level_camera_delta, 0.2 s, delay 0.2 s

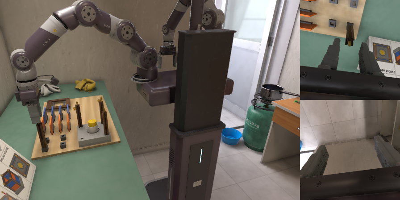R 114 349 1319, 0 100 0, -94 0 -34, 94. L -433 391 705, 1 100 0, 34 0 -94, 40. Base. Camera 563, 0 41 91, 100 -1 0

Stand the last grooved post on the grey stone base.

R501500501 L500508500500500500500
